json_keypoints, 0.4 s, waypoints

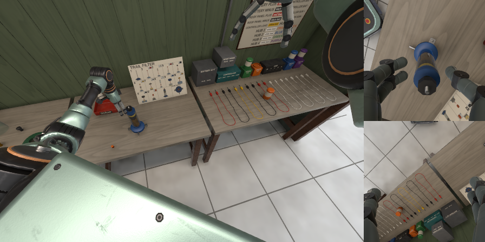R 623 -19 670, 0 0 -100, 0 100 0, 126, tips 0 -75 146, 12 74 147, -12 74 147. L 486 554 244, 0 -1 -100, 50 87 -1, 56, tips 0 40 146, 12 -33 147, -12 -33 147. Base. Camera 123 29 865, 54 21 -81, 37 -93 0
{"right": {"points": [623.0, -19.2, 790.2, 622.8, -92.5, 670.4, 622.8, 53.6, 670.0], "thumb": [0.0, -74.9, 145.6], "index": [11.5, 73.6, 146.7], "middle": [-11.5, 73.6, 146.7]}, "left": {"points": [486.2, 554.2, 363.5, 504.6, 586.4, 243.3, 466.7, 520.7, 243.8], "thumb": [0.0, 40.2, 146.0], "index": [11.5, -32.8, 146.9], "middle": [-11.5, -32.8, 147.0]}, "base": [0.0, 0.0, 0.000]}

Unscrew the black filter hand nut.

{"right": {"points": [623.7, -19.3, 790.0, 623.5, -92.6, 670.1, 623.5, 53.5, 669.9]}, "left": {"points": [532.0, 536.8, 363.1, 548.7, 566.0, 243.3, 515.1, 508.9, 243.0], "thumb": [0.0, 33.0, 145.9], "index": [11.5, -29.1, 146.8], "middle": [-11.5, -28.9, 146.8]}, "base": [-0.1, -0.1, 0.000]}
